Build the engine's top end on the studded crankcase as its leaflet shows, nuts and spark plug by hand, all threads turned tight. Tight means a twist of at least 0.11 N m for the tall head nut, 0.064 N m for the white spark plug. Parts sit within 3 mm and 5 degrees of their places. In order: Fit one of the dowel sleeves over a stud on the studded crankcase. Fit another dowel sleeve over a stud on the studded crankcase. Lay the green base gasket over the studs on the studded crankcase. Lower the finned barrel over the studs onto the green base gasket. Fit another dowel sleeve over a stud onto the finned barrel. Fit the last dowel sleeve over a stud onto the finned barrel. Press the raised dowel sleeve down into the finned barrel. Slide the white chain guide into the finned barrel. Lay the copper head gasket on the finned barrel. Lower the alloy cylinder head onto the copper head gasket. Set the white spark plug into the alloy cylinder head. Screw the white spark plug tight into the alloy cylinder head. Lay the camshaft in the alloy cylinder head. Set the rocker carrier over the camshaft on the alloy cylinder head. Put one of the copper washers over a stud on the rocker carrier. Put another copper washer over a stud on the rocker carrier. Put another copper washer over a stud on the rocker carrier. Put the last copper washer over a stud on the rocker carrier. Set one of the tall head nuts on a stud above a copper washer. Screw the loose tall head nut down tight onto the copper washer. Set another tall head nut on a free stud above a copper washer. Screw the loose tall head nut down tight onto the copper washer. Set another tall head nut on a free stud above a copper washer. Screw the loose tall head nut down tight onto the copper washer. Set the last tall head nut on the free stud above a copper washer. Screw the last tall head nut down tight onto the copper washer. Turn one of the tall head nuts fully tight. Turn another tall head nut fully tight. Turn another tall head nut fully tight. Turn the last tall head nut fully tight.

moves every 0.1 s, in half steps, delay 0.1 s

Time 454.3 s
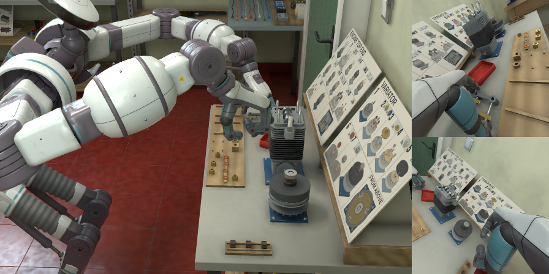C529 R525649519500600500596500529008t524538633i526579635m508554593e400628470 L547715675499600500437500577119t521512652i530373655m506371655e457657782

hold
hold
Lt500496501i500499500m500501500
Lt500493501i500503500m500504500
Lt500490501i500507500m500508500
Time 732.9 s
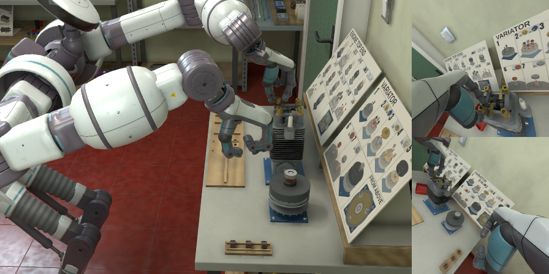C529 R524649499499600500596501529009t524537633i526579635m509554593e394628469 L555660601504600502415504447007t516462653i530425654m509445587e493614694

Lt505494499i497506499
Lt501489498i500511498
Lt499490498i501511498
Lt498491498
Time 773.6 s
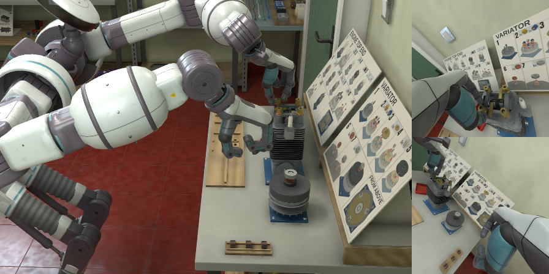C529 R524649499499600500596501529009t524537633i526579635m509554593e394628469 L555661601504600502415504447009t521464652i525424654m509445587e493615695

Lt502495500i500504500
Lt501491499i501509499
Lt501489498i502511498
Lt499490498i502509498
hold
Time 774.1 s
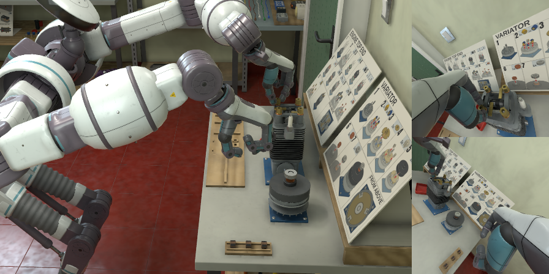C529 R524649499499600500596501529009t524537633i526579635m509554593e394628469 L555661600504600502415504447003t523460653i525429654m509445587e493615694

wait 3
Lt499491497
Li501508497
hold
hold
Lt501492498i500506498
Lt501498499i500500499
Lt500503500i500495500
Lt499503500
hold
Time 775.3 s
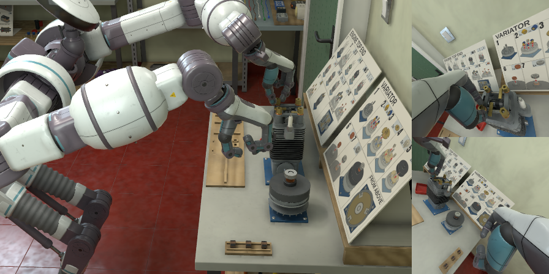C529 R524649499499600500596501529009t524537633i526579635m509554593e394628469 L555661600504600502415504447005t522461652i525427654m509445587e493615694

Lt500501500
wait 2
Lt500499500i499499500m500500502
Lt500499501i498498501m500501505
Lm500501505
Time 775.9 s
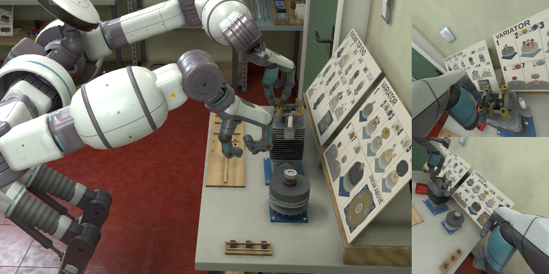C529 R524649499499600500596501529009t524537633i526579635m509554593e394628469 L555661601504600502415504447009t521463653i525424654m509445588e493615695

Lt500501500i499497500m500500503
L500490500t500502500
L500472500i500498500
L500458500e491474496
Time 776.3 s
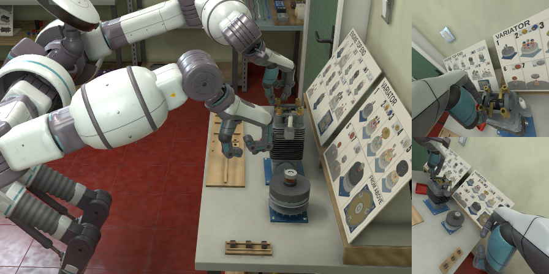C529 R524649499499600500596501529009t524537633i526579635m509554593e394628469 L555660601504600502415504447010t521463653i523421655m509445593e493614694

L500454500e489470496
L500466500
L500486500
hold
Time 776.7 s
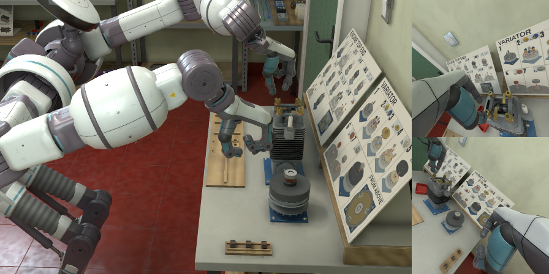C529 R524648499499600500596501529009t524537633i526579635m509554593e394628469 L555651601504600502415504447012t521464653i523420655m509445593e491609694

hold
hold
Lt500502501i500496501m499500502
Lt500513502i500485502m499501514
Lt500529503i502473503m498483542
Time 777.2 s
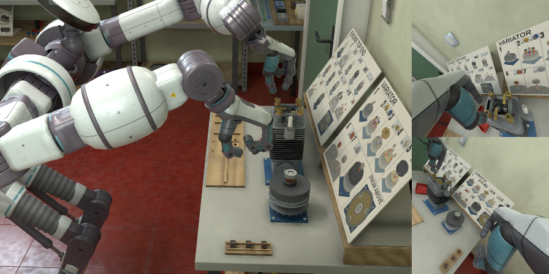C529 R524649499499600500596501529009t524537633i526579635m509554593e394628469 L555651601504600502415504447013t521465653i523419655m509445593e491609693

Lt500541499i506466500m498446556
Lt501533497i507467496m501433543
Lt500522496i508478496m502449518
L500498500m502472502
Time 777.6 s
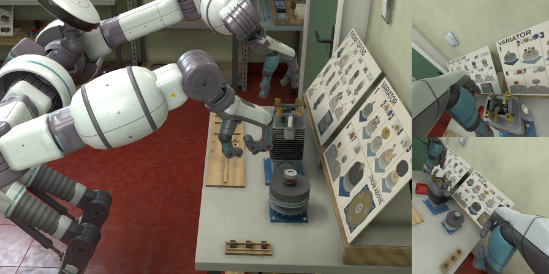C529 R524649499499600500596501529009t524537633i526579635m509554593e394628469 L555651601504600502415504447094t521504655i528382656m507399652e491609693

Lm501487499
hold
Lt500494501i500504501m500503500
L502502498t500490502i500508501m500508501
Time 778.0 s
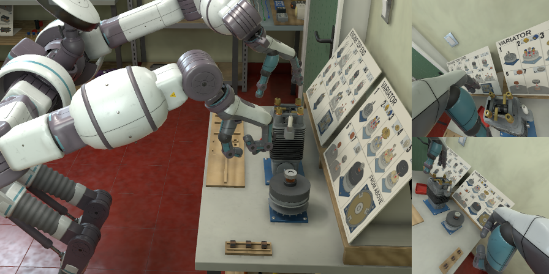C529 R524649499499600500596501529009t524537633i526579635m509554593e394628469 L555651601504600502415504447119t521514652i533370654m509371654e491609693

L505502493t500488501i500510500m500511500
L508502490t500489500i500510500m500511500
L508502490t500489500i500509500m500511500
L508504488t500490500i500510500m500511500
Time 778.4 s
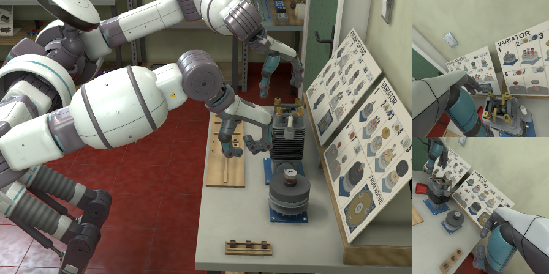C529 R524649499499600500596501529009t524537633i526579635m509554593e394628469 L556651599504600502415504447098t522500653i533382655m509382654e491610692

L508502488t500489500i500510500m500511500
L510502488t500489500i500511500m500511500
L512502487t500490500i500511500m500511500
L511504485t500490500i500511500m500511500
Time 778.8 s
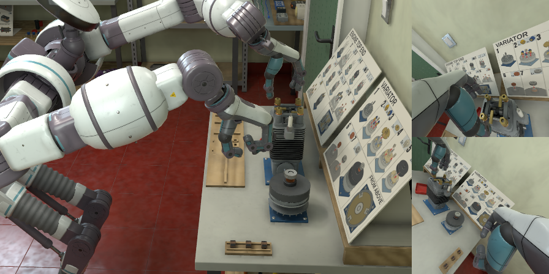C529 R524649499499600500596501529009t524537633i526579635m509554593e394628469 L558652597503600502415504447068t521486653i533397655m509398655e492610688

L511504483t500491500i500511500m500511500
L513504483t500491500i500511500m500511500
L515504483t500491500i500511500m500510500
L515504483t500491500i500511500m500510500
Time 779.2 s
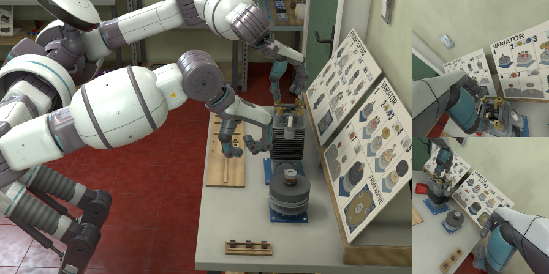C529 R524649499499600500596501529009t524537633i526579635m509554593e394628469 L560653594503600502415504447046t521476653i533409655m509410655e492611685

L513504483t500490500i500505500m500505500
L513504483t500491500i500506500m500505500
L513504485502500498500t500496500m501504500
L511504485i500501500m501500500
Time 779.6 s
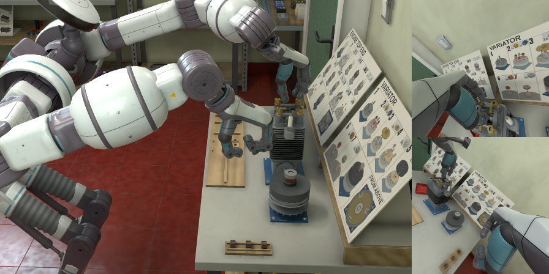C529 R524649499499600500596501529009t524537633i526579635m509554593e394628469 L564654589503600502415504447023t522463653i533420655m509420655e492613678

L509504486t500496499i500503499m500502499
L510502488t500499500i500501500m500501500
L510502488t500497499i500502499m500502499e497498484
L508502490t500494498i500503499m500503499e496494489
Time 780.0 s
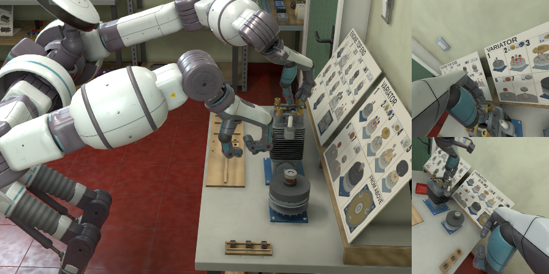C529 R524649499499600500596501529009t524537633i526579635m509554593e394628469 L566654587504600503415505447019t522461653i533423654m509422654e491613675

L506502491t499500500i501500500m500501500
L507502493t500502501m500500501
L507502493m500499501
L505502493
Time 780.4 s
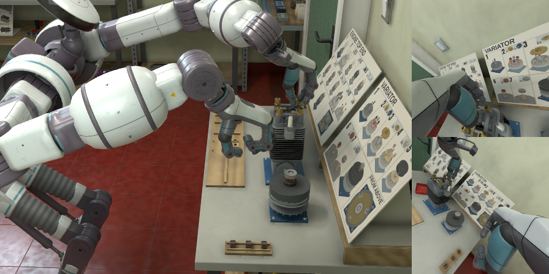C529 R524649499499600500596501529009t524537633i526579635m509554593e394628469 L567655585504600503415505447016t521460653i534424654m509423654e491613672

L503502493
hold
L502498500
hold
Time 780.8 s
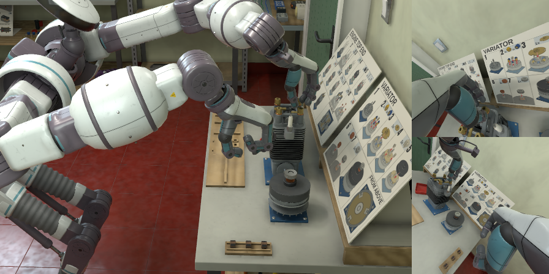C529 R524649499499600500596501529009t524537633i526579635m509554593e394628469 L568655584504600503415505447018t522461653i534423654m509423655e491613671

hold
L500514500
L500526500
L502528500
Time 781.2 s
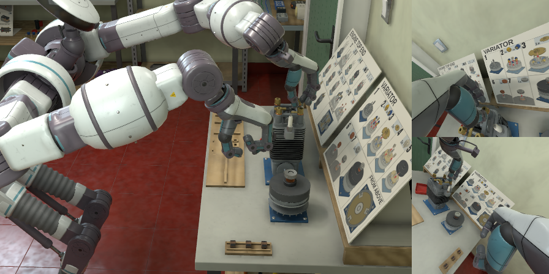C529 R524648499499600500596501529009t524537633i526579635m509554593e394628469 L568656584504600502415505447018t522461653i534423654m509423655e491614671

L502520498498502500500
L500512498
L500504500500500500500
hold
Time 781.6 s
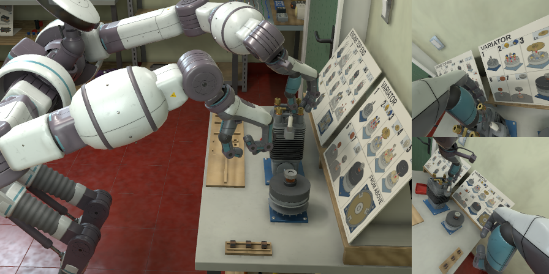C529 R524649499499600500596501529009t524537633i526579635m509554593e394628469 L568661583504600502415504448018t522461653i534423654m509423655e492616672

hold
L500500500t500498500i500501500m500502500
Lt500494500i500504500m500505500
Lm500505500
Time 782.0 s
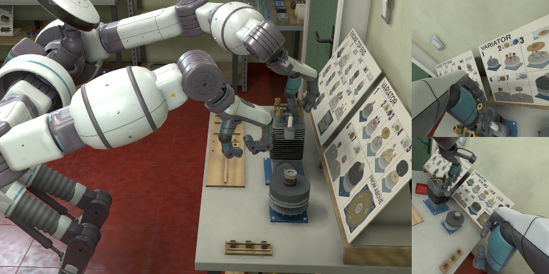C529 R524649499499600500596501529009t524537633i526579635m509554593e394628469 L568661583504600502415505447015t522459653i534424654m509425655e492616672

Lt500495500i499505500m500505500
Lt499500500i499505500m500502500
Li500502500m500500499
Lt501490497i499503499m499505498
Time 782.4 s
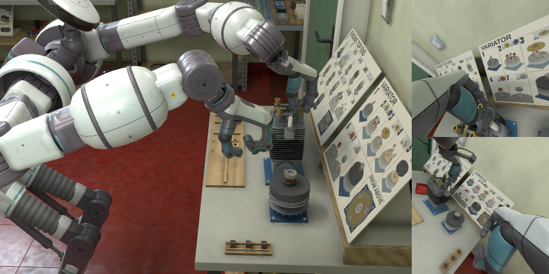C529 R524649499499600500596501529009t524537633i526579635m509554593e394628469 L569661584504600502415505447010t521458654i534428655m509428655e492616672

Lt502483494i499505497m499508496
Lt502482494i499506497m499508497
hold
Li499506498m500507497
Lt501483494i498506498m500508496
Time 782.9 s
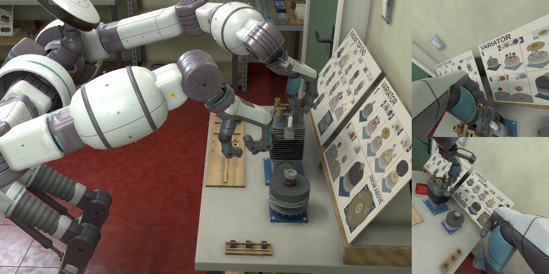C529 R524649498499600500596501529009t524537633i526579635m509554593e394628469 L568661583504600502415505448004t522454652i534430653m508430654e492616672

Lt501481493i498507498m500509496
L500498502500502500500t501479492i498508497m499510495
L500498502500516500500
L500500502500530500500
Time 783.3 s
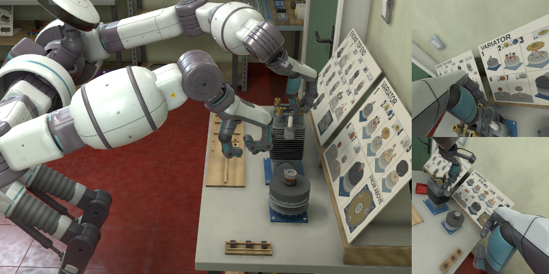C529 R524649498499600500596501529009t524537633i526579635m509554593e394628469 L568661583504600502415505448003t523453652i533430654m509430654e492616672

L501498504500536500500m500509496e504494548
L501498504500538500500
L501498504498538500500
L501498504498536500500
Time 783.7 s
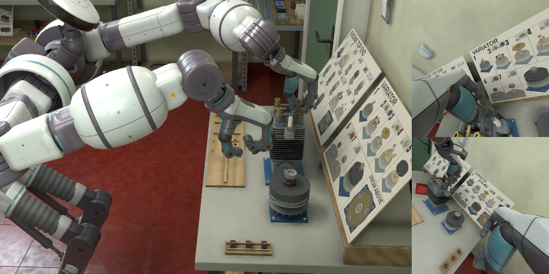C529 R524649499499600500596500529009t524537633i526579635m509554593e394628469 L568661584505600502405505470002t524453652i533430653m508432653e493616681

L503500504500528500500
L502498502500518500500
L502498502498514500500
L502500502498514500500
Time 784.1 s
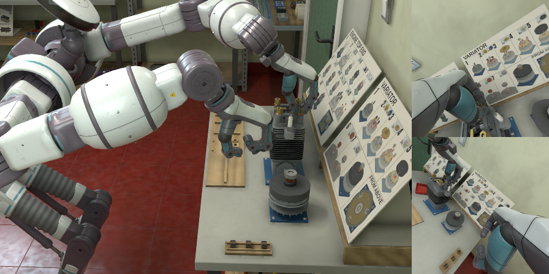C529 R524648499499600500596500529009t524537633i526579635m509554593e394628469 L568661584505600501401505491002t525453652i533430653m508432653e494618688

L502500502500512500500
L502498502500514502500
L503498504500524502500e501504524
L503500504500532500500
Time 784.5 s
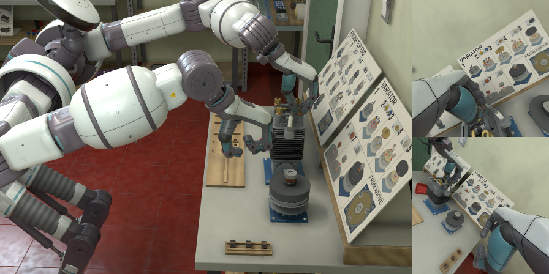C529 R524649499499600500596501529009t524537633i526579635m509554593e394628469 L568661584504600500400504501002t525453652i533430653m508432653e494619691

L501500504500526500500
L503498504498518500500
L502500502498514500500t497480492i498510497m500506497
L502500502500512500500
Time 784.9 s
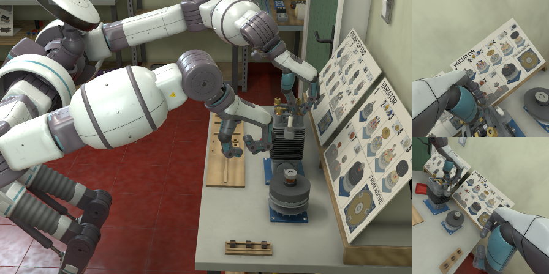C529 R524649499499600500596501529009t524537633i526579635m509554593e394628469 L568661584504600499402504519001t525453652i534429654m508433653e495621696

L502500502500512500500
L502500502500514500500e499502515
L503500504500524500500
L503500504500532500500t496480492
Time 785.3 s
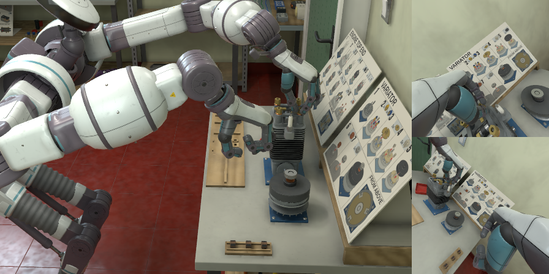C529 R524649498499600500596501529009t524537633i526579635m509554593e394628469 L568661584504600498404505528001t525453652i534430654m508433653e495622699

L503500504500528500500
L502500502500518500500
L502500502500514502500
L502500502498512502500
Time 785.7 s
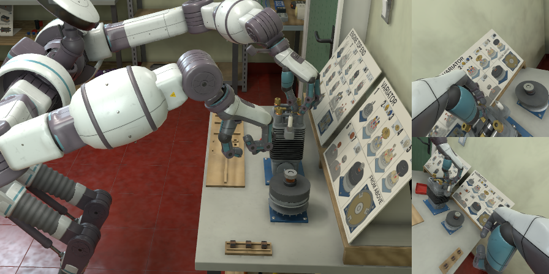C529 R524649499499600500596501529009t524537633i526579635m509554593e394628469 L568661584504600498412505547001t525452652i534430654m508432653e495626702

L502500502498512500500
L502500502500516500500t495480492
L502500502500524500500e502508508
L503500504500530500500
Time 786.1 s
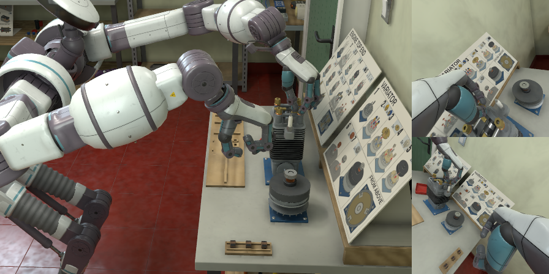C529 R524649499499600500596501529009t524537633i526579635m509554593e394628469 L568661585503600497416505554001t525452652i534429654m508432653e496627703

L503500504500528500500
L502500502500520500500
L502500502500514500500
L502500502500512500500t494481492i498510496
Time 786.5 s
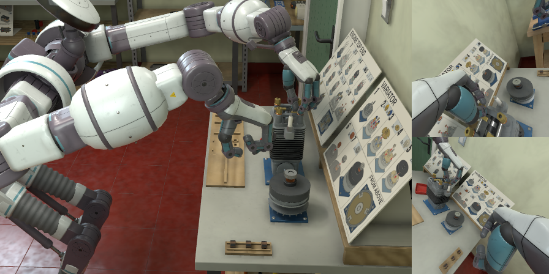C529 R524648499499600500596500529009t524537633i526579635m509554593e394628469 L568661585503600496428505570001t525452652i534429654m508432653e496631705

L502500502500512500500
L502500502500516502500
L502500502500524502500
L504500501500532500500
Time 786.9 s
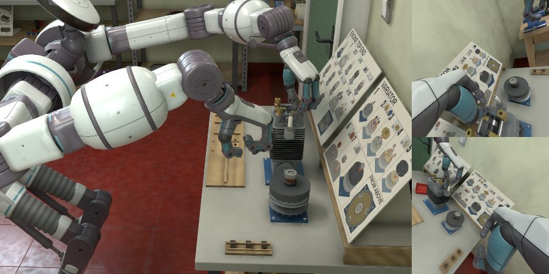C529 R524649499499600500596501529009t524537633i526579635m509554593e394628469 L568661585503600496435505575001t525452652i534429654m508432653e496632705

L502500502500528500500e501510496
L502500502500518500500
L502500502500514500500
L502498502500514500500
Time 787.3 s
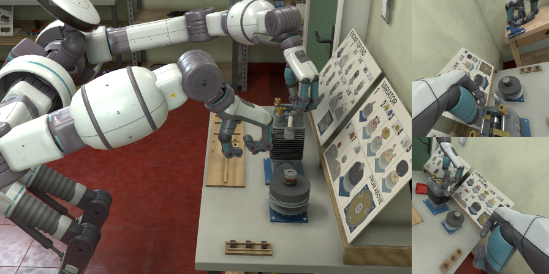C529 R524649499499600500596501529009t524537633i526579635m509554593e394628469 L569661585502600496449505586001t525452652i534429654m508432653e497635704

L502500500500514500500
L502500500500514500500t493481493
L502498500500524502500
L504498499500532500500
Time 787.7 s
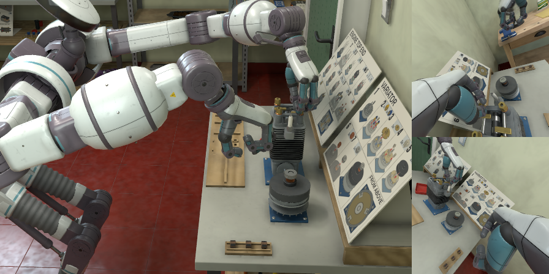C529 R524648499499600500596501529009t524537633i526579635m509554593e394628469 L569661585502600495458505591001t525452652i534429654m508432653e497637702

L504500499500528500500
L502500500500520500500
L502500500500514500500
L502500500502514500500
